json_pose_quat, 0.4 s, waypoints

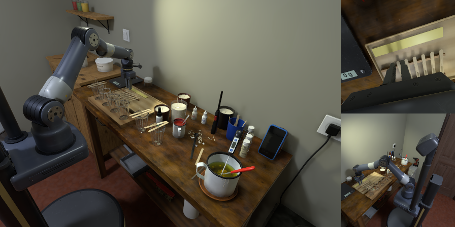R 608 222 50, 0 0 -100, -2 -100 0, 16. Base. Camera -57 -816 618, 61 58 -54, 71 -70 4
{"arm": {"position": [0.608, 0.222, 0.050], "rotation": [0.001, -1.000, 0.011, 0.000], "gripper": 0.016}, "base": [0.000, 0.000, 0.000]}

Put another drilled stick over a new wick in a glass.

{"arm": {"position": [0.607, 0.223, 0.029], "rotation": [0.001, -1.000, 0.012, 0.000]}}
